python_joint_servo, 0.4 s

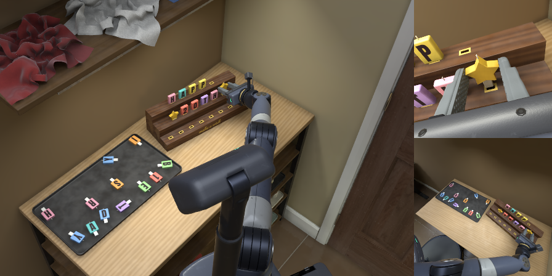R joints 33 87 22 81 43 83, 828 -318 122, 92 20 -34, 22 -98 0, 40. Torso joints 536. Base. Camera -463 421 1461, 59 -31 -74, -42 -91 4
arm.servo_j([0.574, 1.520, 0.389, 1.419, 0.744, 1.442])
arm.gripper.move(0.040)
torso.move(0.536)
base.move(0.000, 0.000, 0.000)

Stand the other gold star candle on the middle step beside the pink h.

arm.servo_j([0.575, 1.543, 0.370, 1.423, 0.743, 1.436])
arm.gripper.move(0.036)
